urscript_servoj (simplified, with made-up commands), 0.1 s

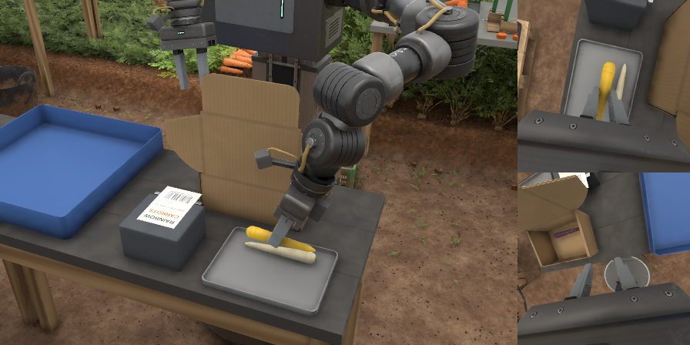R joints 116 8 -96 129 -68 2 30, 397 -7 213, 20 21 -96, 7 -98 -20, 40. L joints 90 41 -97 72 -66 17 -141, 632 305 83, 10 -37 -92, -99 -10 -7, 18. Torso joints 695. Base. Camera 1280 588 671, -75 -37 -55, -45 89 1
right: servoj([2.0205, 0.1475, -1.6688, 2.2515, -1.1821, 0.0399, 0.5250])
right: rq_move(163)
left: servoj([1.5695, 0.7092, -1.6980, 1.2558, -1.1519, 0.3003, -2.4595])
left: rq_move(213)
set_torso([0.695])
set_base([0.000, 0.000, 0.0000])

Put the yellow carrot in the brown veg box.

right: servoj([2.0203, 0.1480, -1.6691, 2.2509, -1.1822, 0.0400, 0.5240])
left: servoj([1.5904, 0.7150, -1.6975, 1.2567, -1.1736, 0.3133, -2.4618])
left: rq_move(224)
